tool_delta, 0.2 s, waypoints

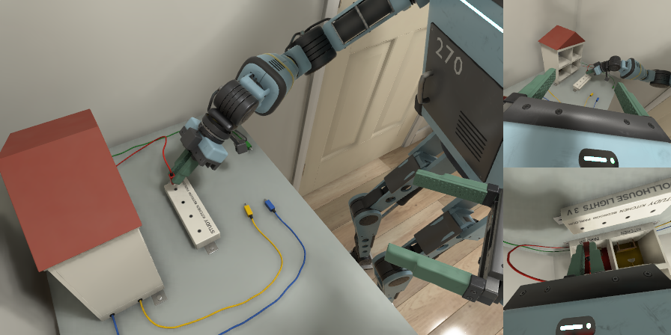R -152 580 467, -63 68 -37, 51 -1 -86, 11. L 188 318 205, -84 19 51, 53 2 85, 110. Base. Camera 651, 2 76 65, 100 -2 0

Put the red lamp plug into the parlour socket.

R500499499499501500489 L500500500500500500500 B500500500
